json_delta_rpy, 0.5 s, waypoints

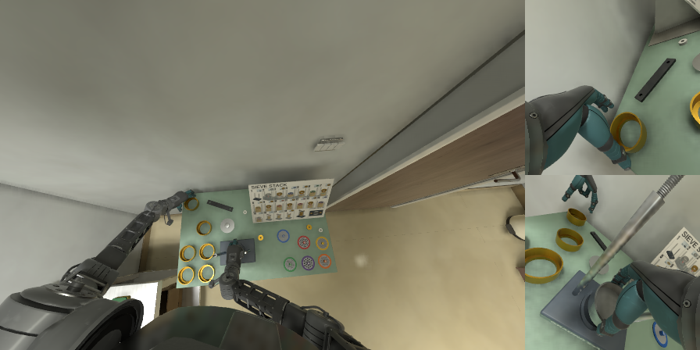R 134 136 874, 1 -7 -100, 94 33 -2, 75, tips 15 2 125, 24 91 126, 6 92 125, -10 42 56. L 318 486 857, 3 6 -100, -94 35 -1, 95, tips 15 9 124, 24 -101 126, 6 -101 125, -10 -40 66. Base. Head 14 69. Camera 214 14 1847, 35 9 -93, 25 -97 0

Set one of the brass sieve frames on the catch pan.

{"right": {"position": {"x": 6.6, "y": -21.1, "z": -0.3}, "grip": 0.62, "thumb": {"thumb_x": 0.6, "thumb_y": 17.0, "thumb_z": 0.2}, "index": {"index_x": -0.9, "index_y": -8.5, "index_z": 0.3}, "middle": {"middle_x": 0.0, "middle_y": -8.1, "middle_z": -0.3}, "ring": {"ring_x": 0.0, "ring_y": -0.4, "ring_z": 0.7}}, "left": {"position": {"x": 7.7, "y": -21.5, "z": -0.3}, "thumb": {"thumb_x": -0.1, "thumb_y": -0.7, "thumb_z": 0.3}, "ring": {"ring_x": 0.0, "ring_y": 0.0, "ring_z": -0.1}}, "base": {"forward": -6.7, "left": 19.0, "turn_left": 0.0}}
